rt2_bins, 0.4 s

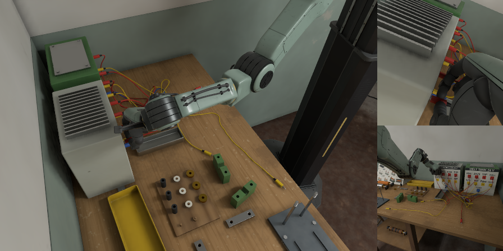R 746 255 161, 27 5 -96, 21 -98 1, 0, tips 23 44 128, 27 69 131, 8 54 76, -14 51 67. Base. Camera 647 813 827, -10 -66 -74, -99 15 -1

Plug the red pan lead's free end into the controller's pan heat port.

0 129 128 128 133 109 128 255 127 121 132 127 134 132 128 128 128 128 128 128 128 128 128
